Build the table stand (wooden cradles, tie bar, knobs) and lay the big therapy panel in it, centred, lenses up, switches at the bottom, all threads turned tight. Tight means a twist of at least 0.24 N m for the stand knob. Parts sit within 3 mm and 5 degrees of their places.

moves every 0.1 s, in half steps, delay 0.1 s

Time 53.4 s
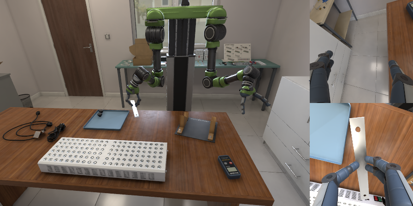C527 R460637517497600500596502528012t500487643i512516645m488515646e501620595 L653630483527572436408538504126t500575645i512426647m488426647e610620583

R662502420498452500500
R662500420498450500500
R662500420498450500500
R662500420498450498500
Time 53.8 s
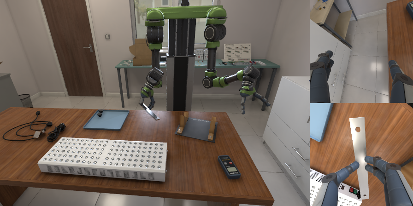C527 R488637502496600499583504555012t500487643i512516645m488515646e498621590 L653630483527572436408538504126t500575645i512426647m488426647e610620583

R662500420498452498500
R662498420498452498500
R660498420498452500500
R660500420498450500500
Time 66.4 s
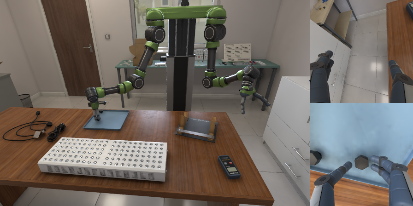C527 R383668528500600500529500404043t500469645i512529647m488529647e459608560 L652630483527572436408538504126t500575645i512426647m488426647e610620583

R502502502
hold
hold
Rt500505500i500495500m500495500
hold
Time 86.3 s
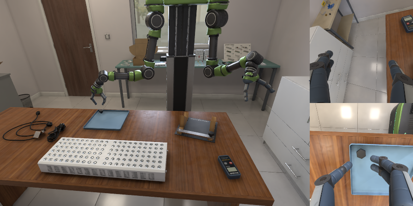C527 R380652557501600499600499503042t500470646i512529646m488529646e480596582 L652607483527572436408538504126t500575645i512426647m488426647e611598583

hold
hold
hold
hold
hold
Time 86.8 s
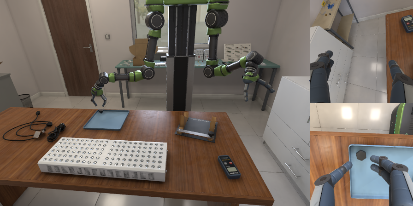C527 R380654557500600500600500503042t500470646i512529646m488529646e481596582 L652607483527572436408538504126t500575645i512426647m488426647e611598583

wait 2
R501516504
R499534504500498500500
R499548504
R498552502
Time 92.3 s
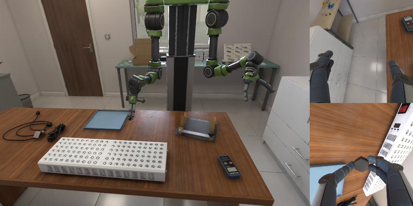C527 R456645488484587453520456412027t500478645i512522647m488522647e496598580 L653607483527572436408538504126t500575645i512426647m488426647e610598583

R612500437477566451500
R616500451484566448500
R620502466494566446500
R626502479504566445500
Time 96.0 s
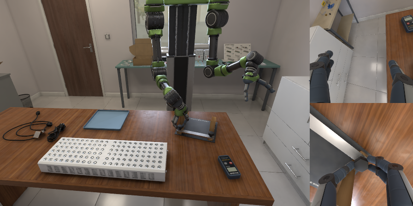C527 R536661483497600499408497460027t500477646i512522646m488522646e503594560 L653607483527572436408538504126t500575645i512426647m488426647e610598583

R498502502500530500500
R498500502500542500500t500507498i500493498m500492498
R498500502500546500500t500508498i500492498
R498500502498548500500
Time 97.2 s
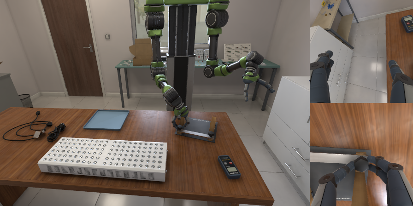C527 R536662483497600501403497524027t500478645i512522647m488522646e502596570 L653607483527572436408538504126t500575645i512426647m488426647e610598583

hold
hold
hold
hold
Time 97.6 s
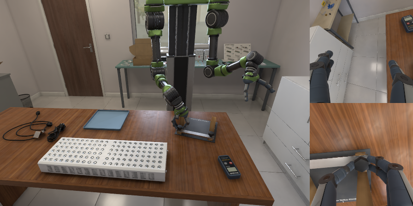C527 R536662482497600501407497537027t500478645i512522647m488522646e501597572 L653607483527572436408538504126t500575645i512426647m488426647e610598583

Rt500506498i500494498m500494498 Lt500496500i500504500m500504500
Rt500502500i500498500m500498500 Lt500488500i500512500m500512500
Rt500499500i500501500m500501500 Lt500488500i500512500m500512500
R500500502t500498500i500502500m500502500 Lt500489500i500511500m500511500
Rt500497500i500503500m500503500 Lt500489500i500511500m500511500
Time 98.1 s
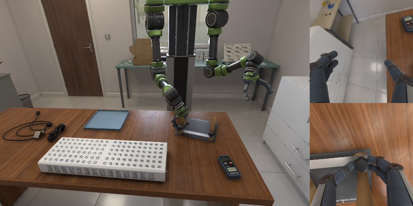C527 R536662482497600501407497537030t500476646i512523647m488523647e501597572 L653607483527572436408538504106t500562646i512439647m488439647e610598583

Rt500496500i500505500m500504500 Lt500489500i500511500m500511500
Rt500496500m500504500 Lt500489500i500511500m500511500
Lt500489500i500511500m500511500
Lt500489500i500511500m500511500
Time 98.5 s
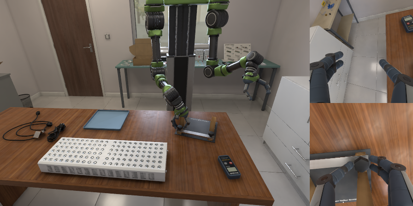C527 R536662482497600501407496537039t500472646i512527647m488527647e501597572 L653607483527572436408538504079t500549646i512452647m488452647e610598583

Lt500489500i500511500m500511500
Lt500489500i500512500m500512500
Lt500488500i500512500m500512500
Lt500496499i500503499m500503499
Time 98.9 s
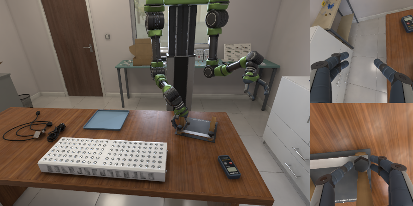C527 R536662482497600501407497537040t500471646i512528647m488528647e501597572 L653607483527572436408538504052t500535646i512466647m488466647e610598583

Lt500485497i500511498m500511498
Lt500497499i500502499m500502499
Lt500486497i500511498m500511498
Lt500503501i500500501m500500501
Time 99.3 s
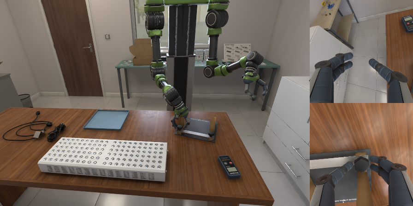C527 R536662482497600501407497537040t500471646i512528647m488528647e501597572 L653607483527572436408538504035t500525644i512473645m488473645e610598583

hold
R498498502 L496496503
R498490502 L485486496502498500500
R498480502 L470474490504496499500
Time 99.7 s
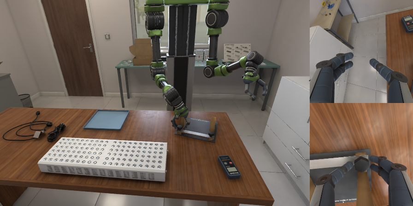C527 R536662482497600501407497537040t500471646i512528647m488528647e501597572 L653607483527572436408538504039t500529645i512473647m488473647e610598583

R498466502 L448480479512494500500
R498458500 L427494468518490501500
R498454500504494499500 L404512453527486504500
R498456500508486497500 L382526440533480507500
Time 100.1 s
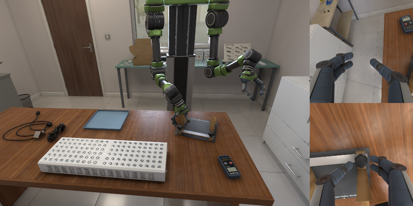C527 R536656483497600501407496536040t500471646i512528647m488528647e501597572 L643606479530577444407537502039t500529645i512473647m488473647e612597579

R500462500511476494500 L364536429540478512500
R500472500515470494500 L350544427545478516500
R500482498519466493500 L342552430549478519500
R498488500521464493500 L337560439556480522500
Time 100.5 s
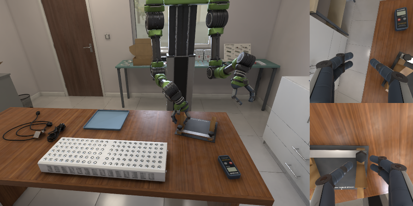C527 R536651482499600509403497522040t500471646i512528647m488528647e502595566 L621613467529590468405530499039t500529645i512473647m488473647e611595563

R498490498521462495500 L336568453562482523500
R498492500521462495500 L338576469570486522500
R500494500522462497500 L350592494575492517500
R500498500522464497500 L371610513574498511500
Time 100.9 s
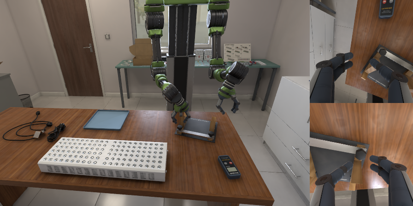C527 R536650482499598520400498501040t500471646i512528647m488528647e503593557 L595625461520598505402520499040t500529645i512473647m488473647e606587543

R500502500520468499500 L404626518558502508500
R500508500516472500500 L437632513535502505500
R500512502512480500500 L469618507
R502516502 L487594506
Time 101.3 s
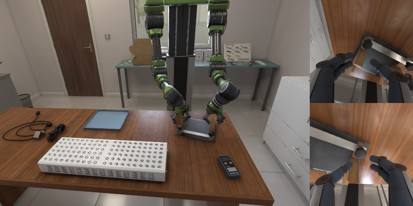C527 R535651482495596529401499485040t500471646i512528647m488528647e505589548 L582645463517594530402517505040t500529645i512473647m488473647e601580531

L499558504
R500508502
hold
hold
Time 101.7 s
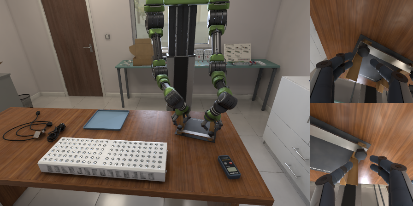C527 R536653482494595530402499483040t500471646i512528647m488528647e505589547 L582653464517594530401516505040t500529645i512473647m488473647e601579530

hold
hold
R500498502
hold
L498498500
R502498502
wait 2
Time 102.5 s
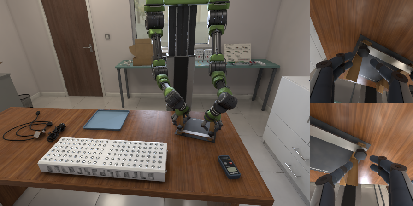C527 R536653482494595530401499483040t500471646i512528647m488528647e505589547 L581653463517594530401516505040t500529645i512473647m488473647e601579530

R500498502
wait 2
R500502502500486500500 L502502502500486500500
R500508502500472500500 L502508502500472500500
R502512502500460500500 L505514503500458502500
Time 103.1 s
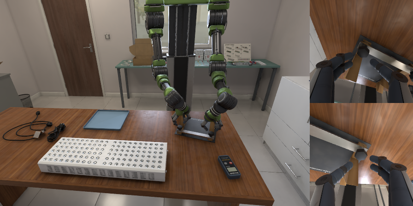C527 R536653482494595530402499482040t500471646i512528647m488528647e506588547 L581653463516594530401516504040t500529645i512473647m488473647e601579530

R502514502500456500500 L505516503500454502500
R502514502500456498500 L505518503500452502500
R500518502500454498500 L505520503500452500500
R500520502500454500500 L505522503500452500500
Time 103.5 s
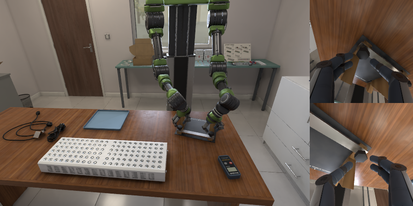C527 R536656482487595528409500458040t500471646i512528647m488528647e508586542 L582656463507594534404515477040t500529645i512473647m488473647e603581533

R501524504500454500500 L503524504500452500500
R503524504500456500500 L502524502500454500500
R503524504500460500500 L502524502500458500500
R500516502500472500500 L502516502500470500500
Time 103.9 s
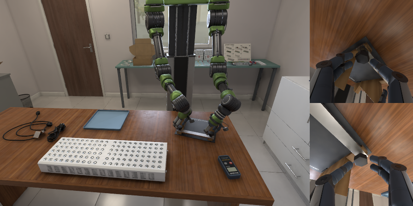C527 R536659482481595524421500439040t500471646i512528647m488528647e511584539 L582659464499594535412515456040t500529645i512473647m488473647e605583536

L500508502
hold
hold
hold
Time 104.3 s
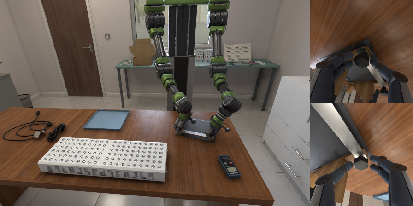C527 R536661482478595522429500429040t500471646i512528647m488528647e512582537 L582662464494594535418516445040t500529645i512473647m488473647e605584538

Rt500505500i500495500m500495500 Lt500496500i500504500m500504500
R500498502500502500500 L500498502498502500500i500505500m500505500
R500498502500506500500t500505500i500495500m500495500 L500498502500508500500t500496500i500505500m500505500
R498498502500518500500i500495500m500495500 L498498502500518500500t500496500i500505500m500505500
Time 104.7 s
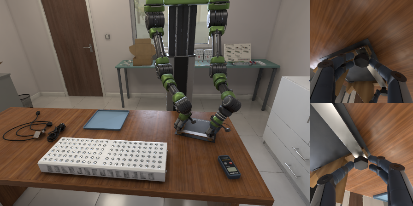C527 R536661482478595522429500430032t500475646i512524647m488524647e512582537 L582662464494594534418515445033t500526645i512476647m488476647e605584538

R496498501498546500500t500500499i500494500m500495500 L496498503500550498500t500501500i500505500m500505500
R496498499498580500500i500499500m500495500 L494498503500584498500t500501500i500505500m500505500
R494500501500612500500t500504499i500498499m500498499 L494498503500618500500i500501500m500505500
R494500501500632498500t500510498i500495498m500495498 L493498505500640500500t500495499i500501499m500501499
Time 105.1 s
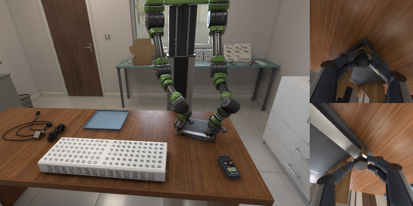C527 R536661482484595526413499451030t500474645i512521647m488521647e510584539 L582662463505594534406516471030t500527646i512480647m488481647e604582534

R492498503500644498500t500515496i500491497m500491497 L491496507500650502500t500489497i500504498m500504498
R492498503500648498500i500490497m500490497 L493496509500656502500t500488497i500506498m500505498
R493498505500650498500 L495496509500656502500t500491498i500505499
R495498507500650500500 L497496510500656502500t500491498i500506498m500506498
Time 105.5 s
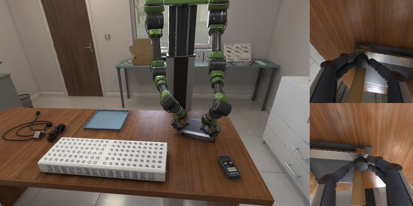C527 R535662482507595530403499526027t500477645i512520646m488521647e503591552 L582662464528594519414516548028t500525645i512481646m488481646e597573523

R495498507498650500500 L497496510500656500500
R497498507498642500500 L499496510502648500500
R499496504496604499500 L499496510502610498500t500490497
hold
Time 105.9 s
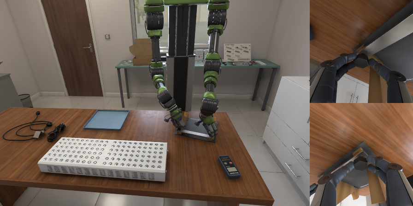C527 R535662482527595516452499588027t500477645i512520646m488521647e500597572 L582662464533594492479516596028t500525645i512480646m488480646e591576528

Li500508497m500508497
Rt500509497i500494498m500493497 L500496502t500490497i500510497m500510497
Rt500509497i500493498m500492497 Lt500489497i500511497m500511497
Rt500510497i500491497m500490497 L500496502500500500500
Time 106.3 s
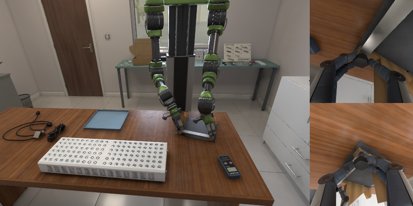C527 R535661482530595510467500594027t500477645i512521647m488522647e499597578 L582662464531594487496515599027t500524645i512480646m488480647e590579532

Rt500512497i500490497m500489497
Rt500512496m500488496
Rt500506498i500495498m500494498 Lt500494498i500505498m500506498
R500498502500498500500t500499500i500500501m500501500 L500496502500498500500t500499500i500499500m500499500
R500498502500490500500t500498500i500501500m500502500 L500496502500490500500t500501500i500498500m500498500
R500498500500478500500t500497500i500502500m500503500 L500496500500476500500t500503500i500497500m500497500
R500500500500452500500t500496500i500503500m500503500 L500498498500448500500t500504500i500497500m500497500
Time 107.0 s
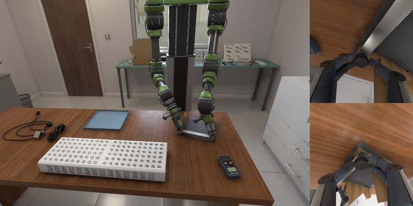C527 R535661482529595510466500594030t500476645i512523647m488524647e499597578 L582662464532594487495515599030t500525645i512478647m488478647e590578532

R502500500500418502500t500496500i500504500m500503500 L499498496498412500500t500504500i500497500m500497500
R504500497500388500500t500498500i500504500m500503500 L499500496500382500500t500501500i500495500m500495500
R506498497500370500500t500499500 L501498496500364500500
R506496497500364498500t500499500m500501500 L503498495500358502500
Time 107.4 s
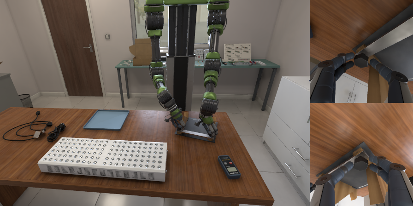C527 R535662482523595520435499576038t500472645i512526647m488527647e500596570 L581662464535594499458516589037t500529645i512475647m488474647e591573525

R506496499500362498500 L504498497500356502500t500500501
R506494501500362498500 L506496499500354502500
R506494501500362500500 L506496501500354502500t500501500
R508496503500362500500 L507496503500356500500
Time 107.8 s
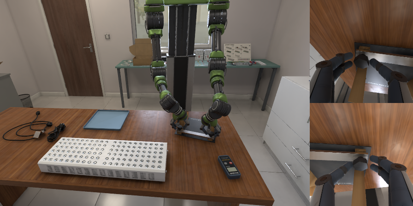C527 R535662482500595530400500501040t500471645i512528647m488528647e505589547 L582662463522594526404516524040t500529646i512472647m488472647e600575525

R507496503502364500500 L507498503500356500500
R507496505502386500500 L505498503500380502500
R505496503502426500500 L503498504500422502500
L498496502500462502500
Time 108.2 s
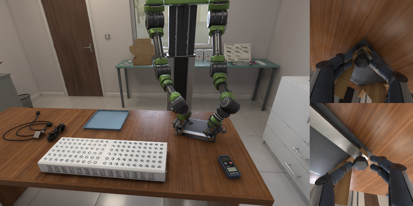C527 R536662482482595524419499441040t500471645i512528647m488528647e510584539 L582662463501594535410516459040t500529645i512472647m488472647e604582534

hold
hold
hold
R498498502t500504500i500495500m500495500 L501500504t500496500i500504500m500505500
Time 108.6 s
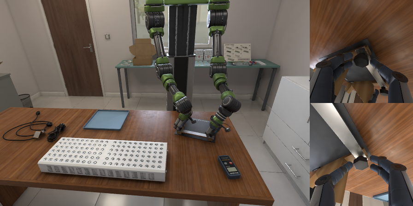C527 R536661482478595522429500429040t500471645i512528647m488528647e512582537 L582662463494594534418515445041t500529645i512472647m488472647e605584538

R498498502500502500500t500505500i500494500 L503500504500504500500t500495500i500505500m500506500
R498500502500508500500i500494500m500495500 L501500504500508500500i500505500m500506500
R498500502500518500500t500505500i500494500m500495500 L500500502500518500500t500501500i500505500m500506500
R496500501500546500500t500499500i500494500m500495500 L496500503500548498500t500501500i500505500m500506500
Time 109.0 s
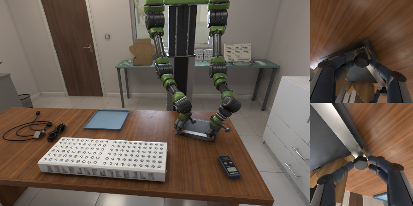C527 R536661482478595522429500430032t500475645i512523647m488524647e512582537 L582662463495594534417515446033t500526646i512476647m488477647e605584537

R494498499500580500500t500499500i500494500m500495500 L496500503500584498500i500505500m500506500
R494500499500612500500i500499500m500494500 L494498503498618500500i500505500m500506500
R492498501500632498500i500501499m500494500 L492496503498640500500i500505500m500501499
R494498503500644498500t500503499i500496499m500498499 L491496505500652502500i500501500m500502499
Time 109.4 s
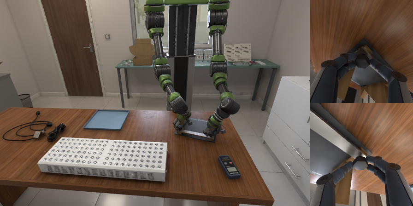C527 R535662482486595528409499459029t500473646i512519647m488519647e508585540 L582662464508594534404516479029t500528646i512481647m488482647e603579530

R494498503498648498500t500509498i500492498m500495498 L491494505500656502500t500494499i500504499m500506498
R494498503500650498500t500514496i500489497m500492496 L493494507502658502500t500489497i500508497m500510497
R495498505500648500500t500515495i500489496m500490496 L493494509502658500500t500487496i500511496m500512496
R495498505498650500500i500488496 L495496509500658500500
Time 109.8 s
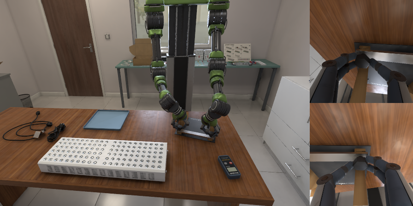C527 R535662482513595528411499546026t500474645i512518647m488518647e501594562 L582662464531594513426516565026t500525645i512482647m488483647e594572523

R497496505498642500500t500513496 L496494511500650500500t500488496i500512496m500512496
R498496502496604499500 L497494510502608500500
L497494508502562498500
Lt500489497m500513495
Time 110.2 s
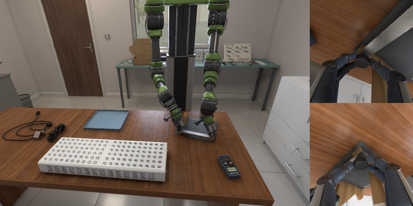C527 R535662483528595514458499591026t500475645i512518647m488518647e500597576 L582662464532594489485516598025t500524645i512482647m488483647e591578531

hold
R498496498
R498496498498500500500
hold
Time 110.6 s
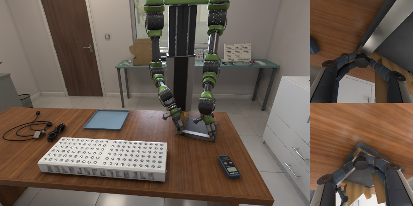C527 R535662483529595510467500595026t500475645i512518647m488518647e499597579 L582662464531594487496515599025t500524645i512481647m488483647e591578532

L497494505500500500500
Rt500506498i500493498m500494498 Lt500495499i500507498m500507498
R498496498500496500500t500501500i500499500m500499500 L497496505500498500500t500501500i500501500m500501500
R498496498500488500500t500498500i500501500m500501500 L497496505500488500500t500501500i500499500m500499500
R498498498500476500500t500497500i500503500m500503500 L496496503500476500500t500503500i500498500m500498500
R498500498500450502500t500496500i500503500m500503500 L498498498498448500500t500504500i500497499m500497499
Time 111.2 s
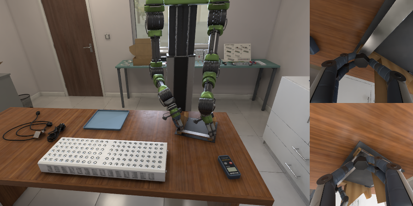C527 R535661482530595511465500594030t500474645i512520647m488520647e499597578 L582662464532594488494515599029t500525645i512479648m488480648e590578531

R500500498500416502500t500495500i500509499m500508499 L497498496498412500500t500506500i500492499m500491499
R502500498500386502500t500498500i500507499m500508499 L499498494500382500500t500503500m500491498
R506498497500370500500t500501500m500505499 L501498496500364500500t500500501i500495500m500493499
R508496497500364498500 L503498495502358500500i500499499m500498499
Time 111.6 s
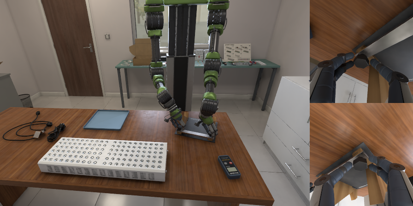C527 R534662483523595520435499576040t500469645i512527647m488527647e500596570 L581662464534594499458516589040t500530645i512473647m488473647e591573525

R508496497500362498500t500501500 L506498499500354500500
R508494501500362498500 L506496499500354502500m500501500
R507496503500362498500 L506496501500354502500
R507496503500362500500 L506496501500356502500
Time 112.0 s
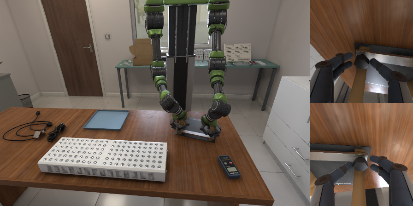C527 R535662482500595530400499502041t500471645i512528646m488528646e505589547 L582662463522594526404516524040t500529646i512472646m488471646e600574525

R507496503502362500500 L507496503500356500500
R507496503502384500500 L505498503500380502500
R505496503502426500500 L503496504500422502500
R503496504502464500500
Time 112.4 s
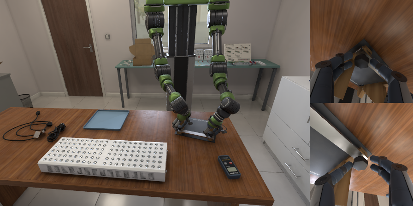C527 R536662482480595523423499436041t500471645i512528646m488528646e512583538 L582662463498594535413516453040t500529646i512472646m488472646e605583536

L498498502
R498498502
hold
Rt500504500i500496500m500497500 Lt500495499i500503500m500504500
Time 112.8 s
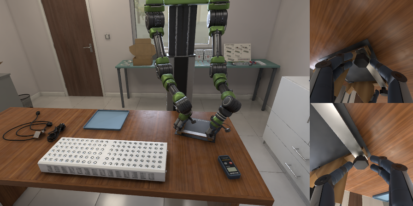C527 R536661482478595522430500429041t500471645i512528646m488528646e512582537 L582662463494594534418515445040t500529646i512472646m488472646e605584537

R500498502500502500500m500496500 Lt500494499i500504500m500505500
R498500502500504500500t500504500i500495500 L501498504500502500500i500504500m500505500
R498500500500508500500t500499500i500496500m500496500 L500498502500506500500t500499500i500504500m500505500
R498500500498518500500i500496500m500496500 L498498502500518500500t500501500i500504500m500505500
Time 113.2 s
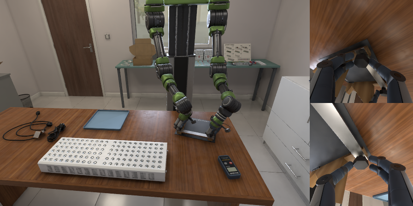C527 R536662482478595522429500430034t500473645i512524646m488525646e512582537 L582662463495594534418515445032t500525645i512476646m488476646e605584537

R498498500498546500500i500496500m500496500 L496498503500548500500i500504500m500505500
R496498501498580500500i500496500m500496500 L494498503500584500500i500504500m500499500
R494498501500612498500i500496500m500496500 L494498501498618500500i500504500
R492500501500632498500i500496500m500496500 L492498501498640500500t500497499i500501499m500503499
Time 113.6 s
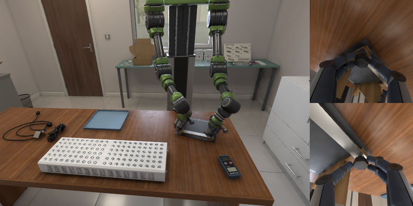C527 R536662482482595525416499445032t500471645i512520646m488521646e510584539 L582662464502594535408516463030t500526645i512479646m488479647e604581533

R492500503500642498500i500501500m500496500 L491496505500652500500t500492498i500505498m500508498
R493498505500648498500t500501500i500501500m500501500 L493496509500656500500
R495498509500650498500t500506499i500497499m500497499 L496494513500656500500t500495499i500502500m500505499
R497496508500650498500t500511497i500492498m500493498 L498494512500656502500t500494499i500502500m500506499
